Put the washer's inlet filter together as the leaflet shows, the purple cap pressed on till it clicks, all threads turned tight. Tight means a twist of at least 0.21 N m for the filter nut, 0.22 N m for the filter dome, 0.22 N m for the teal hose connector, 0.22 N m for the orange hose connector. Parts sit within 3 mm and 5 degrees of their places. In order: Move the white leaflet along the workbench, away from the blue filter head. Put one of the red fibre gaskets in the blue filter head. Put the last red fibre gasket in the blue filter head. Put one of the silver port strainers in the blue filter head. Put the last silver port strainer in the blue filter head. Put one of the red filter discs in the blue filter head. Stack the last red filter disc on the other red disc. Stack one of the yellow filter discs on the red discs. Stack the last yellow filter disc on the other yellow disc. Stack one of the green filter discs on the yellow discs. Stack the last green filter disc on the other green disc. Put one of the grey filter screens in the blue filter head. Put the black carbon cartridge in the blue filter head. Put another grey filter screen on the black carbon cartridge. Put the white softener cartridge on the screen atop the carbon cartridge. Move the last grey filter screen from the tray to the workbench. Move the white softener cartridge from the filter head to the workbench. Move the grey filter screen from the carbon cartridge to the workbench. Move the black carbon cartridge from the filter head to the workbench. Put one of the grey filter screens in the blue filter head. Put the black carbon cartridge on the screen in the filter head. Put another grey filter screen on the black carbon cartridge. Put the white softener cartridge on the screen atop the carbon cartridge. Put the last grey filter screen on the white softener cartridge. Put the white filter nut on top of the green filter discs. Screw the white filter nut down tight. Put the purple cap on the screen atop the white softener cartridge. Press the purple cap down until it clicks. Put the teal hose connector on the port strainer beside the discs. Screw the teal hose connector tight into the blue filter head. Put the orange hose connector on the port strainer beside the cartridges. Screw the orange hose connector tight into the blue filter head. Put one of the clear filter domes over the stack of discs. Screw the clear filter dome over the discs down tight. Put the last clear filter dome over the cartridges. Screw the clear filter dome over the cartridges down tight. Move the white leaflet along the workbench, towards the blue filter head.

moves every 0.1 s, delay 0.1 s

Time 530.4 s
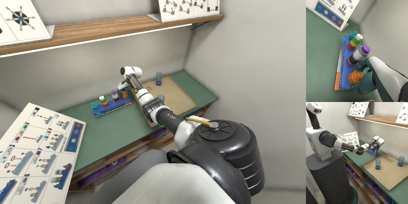C551 R442651385500600500400500496030t515524624i524568625m507569625r490540566l479539560e500604317 E462550

R500499499500516500500t501514497r500500497l501500497
R500499499500535499500r500500497l501500497
R500499498500549499500r500500497
R499498498500555500500r500500497l500500498
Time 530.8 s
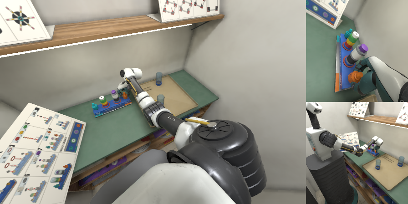C551 R442651385501600499403501525028t515525624i524568625m506568625r490540562l479539556e501612309 E462550

R499499499501558500500r500500497l500500498
R499498499501558500500
R499498499501557499500t502513497r500501497l500501498
R499498499501556499500
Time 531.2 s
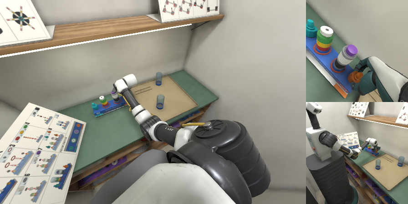C551 R442651385500600499439501580028t514525624i524568625m506568625r490540559l479539554e496618299 E462550

R499498500501555499500
R499498500501556499500i499493499r500501499l500501499
R500498500500553499500
R500498500500546499500
